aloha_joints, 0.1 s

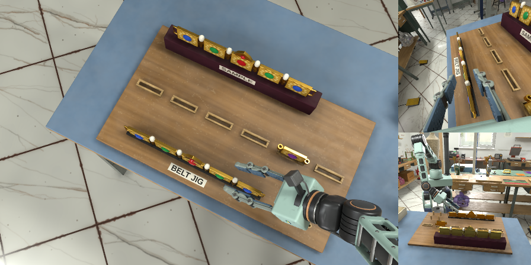R joints 26 47 17 110 70 44 34, 554 116 104, 27 75 -60, 94 -34 0, 47. Torso joints 436. Base. Camera 408 189 1039, 25 3 -97, 12 -99 0
[0.447, 0.827, 0.293, 1.917, 1.230, 0.763, 0.590, 0.34, 0.436, 0.000, 0.000, 0.000]

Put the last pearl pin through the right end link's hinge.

[0.459, 0.713, 0.296, 1.987, 1.217, 0.791, 0.639, 0.38, 0.436, 0.000, 0.000, 0.000]
